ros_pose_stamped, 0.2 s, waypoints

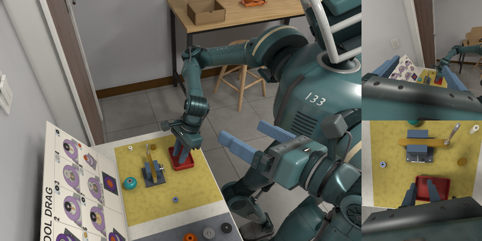R 413 -133 54, 31 8 -95, 27 -96 0, 28. L 368 173 461, 42 -90 -11, -86 -35 -38, 110. Base. Camera 577 486 841, -19 -69 -69, -96 29 -2
right_pose: {position: {x: 0.4128, y: -0.1325, z: 0.0537}, orientation: {x: -0.977, y: -0.133, z: -0.163, w: 0.021}}
right_gripper: {position: 0.0282}
left_pose: {position: {x: 0.3677, y: 0.1731, z: 0.4611}, orientation: {x: 0.540, y: -0.516, z: 0.620, w: 0.241}}
left_gripper: {position: 0.1100}
base: {forward: 0.0000, left: 0.0000, turn_left: 0.000}

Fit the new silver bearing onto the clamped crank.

right_pose: {position: {x: 0.4314, y: -0.0895, z: 0.0707}, orientation: {x: -0.977, y: -0.139, z: -0.162, w: 0.022}}
right_gripper: {position: 0.0312}
left_pose: {position: {x: 0.3678, y: 0.1728, z: 0.4611}, orientation: {x: 0.540, y: -0.516, z: 0.620, w: 0.241}}
base: {forward: -0.0005, left: 0.0000, turn_left: 0.000}
